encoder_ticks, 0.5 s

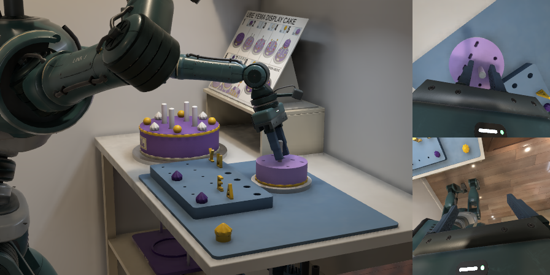R joints 128 69 -75 131 -43 115 -105, 231 -260 375, 0 0 -100, 0 -100 0, 110. L joints 81 9 -86 43 87 -66 -13, 662 52 93, 23 -24 -94, -73 -69 0, 34. Torso joints 405. Base. Camera -88 -1372 557, 35 90 -26, 93 -36 -1
3501,2836,1191,3540,1555,3358,850,110,2974,2147,1067,2540,3033,1295,1899,34,405,0,0,2048

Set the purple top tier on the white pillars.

3501,2836,1191,3540,1555,3358,850,110,2973,2146,1067,2539,3033,1296,1898,0,405,0,0,2048
